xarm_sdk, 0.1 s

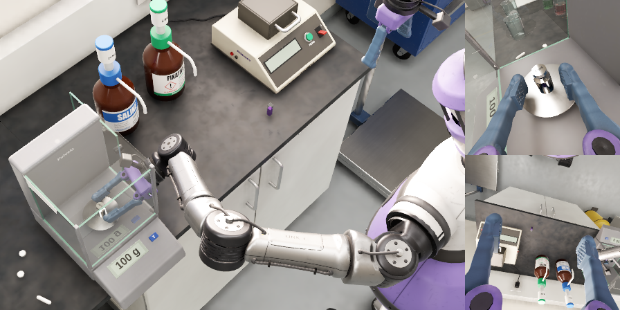R 308 11 510, 0 0 -100, 0 100 0, 100. L 615 547 123, 23 90 -37, 97 -23 2, 44. Camera -91 896 1541, 36 -39 -85, -71 -70 3
right.set_servo_cartesian([308.4, 10.6, 509.9, 179.9, 0.0, 179.9])
right.set_gripper_position(850)
left.set_servo_cartesian([615.5, 546.7, 122.7, 176.2, -68.4, 80.0])
left.set_gripper_position(377)

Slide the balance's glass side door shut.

right.set_servo_cartesian([308.4, 10.5, 509.9, 179.9, 0.1, 179.9])
left.set_servo_cartesian([611.0, 521.7, 129.6, 176.5, -69.0, 80.8])
